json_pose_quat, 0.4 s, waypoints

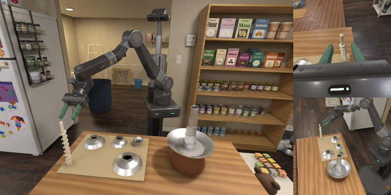R 517 -581 244, 84 -22 -50, -25 -97 0, 46. Base. Camera 1148 -330 565, -92 16 -35, 16 99 3
{"arm": {"position": [0.517, -0.581, 0.244], "rotation": [0.063, 0.859, -0.109, 0.496], "gripper": 0.046}, "base": [0.000, 0.000, 0.000]}

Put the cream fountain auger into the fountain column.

{"arm": {"position": [0.566, -0.593, 0.235], "gripper": 0.038}}
